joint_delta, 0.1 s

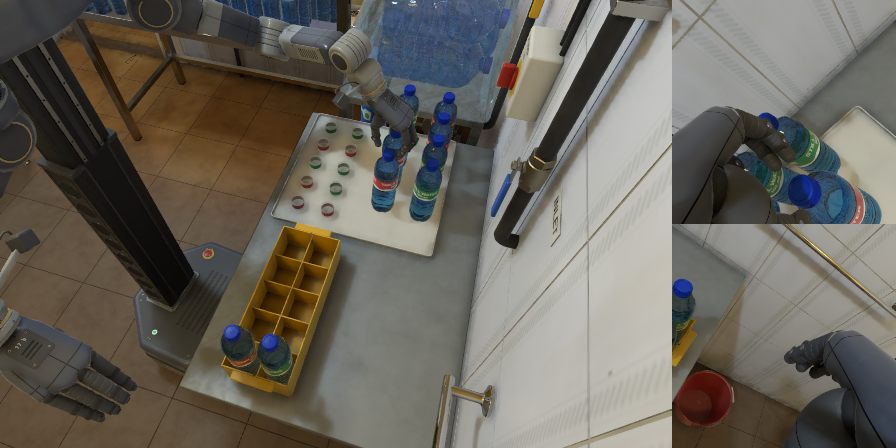R joints 88 63 -50 109 69 -97 2, 400 -430 358, 0 0 -100, 100 0 0, 96, tips 15 -12 123, 21 106 124, 4 106 125, -13 107 122, -28 104 102. L joints 47 57 -62 83 40 -74 19, 606 264 234, 0 0 -100, -100 4 0, 43, tips 15 -18 124, 23 -76 126, 6 -76 125, -10 -41 66, -22 -39 60. Torso joints 729. Base. Camera 790 -457 995, -23 51 -83, 92 40 -1

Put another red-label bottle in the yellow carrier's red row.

R500499499500499500500500 L506485488499491516499500t500500500m500500500r500500499l501500499 B500500500
